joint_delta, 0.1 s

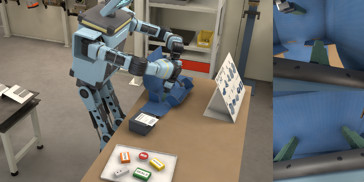R joints 97 10 -107 73 -81 76 62, 464 -35 16, -21 0 -98, 0 -100 0, 110. L joints 80 34 -72 100 82 -89 -53, 441 117 87, -12 -21 -97, -90 43 2, 0. Torso joints 487. Base. Camera 961 -1820 1148, -32 80 -51, 93 37 0

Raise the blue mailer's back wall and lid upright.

R494499498496501498493501 L479532498555454547551500 T499 B500500500
